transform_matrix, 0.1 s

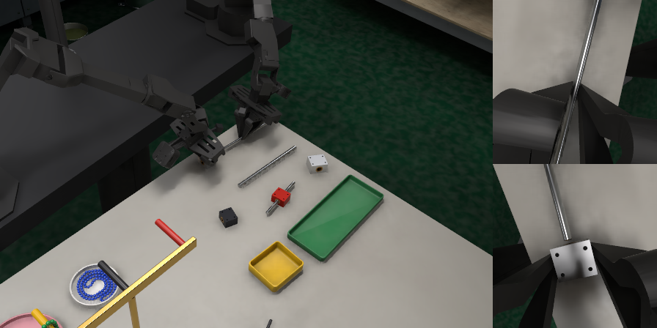R 352 -19 13, 6 28 -96, 99 -15 2, 33. L 370 104 20, -5 -29 -95, -99 15 0, 7. Camera 976 -759 989, -40 58 -71, 79 61 6
right matrix: 0.141 0.988 0.060 0.352 0.948 -0.152 0.279 -0.019 0.284 0.017 -0.959 0.013; gripper: 0.033
left matrix: -0.147 -0.988 -0.046 0.370 -0.943 0.154 -0.294 0.104 0.298 0.000 -0.955 0.020; gripper: 0.007

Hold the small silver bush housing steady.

right matrix: 0.141 0.988 0.059 0.352 0.949 -0.152 0.277 -0.020 0.283 0.017 -0.959 0.013; gripper: 0.023
left matrix: -0.147 -0.988 -0.046 0.370 -0.943 0.154 -0.294 0.103 0.297 0.000 -0.955 0.021; gripper: 0.000
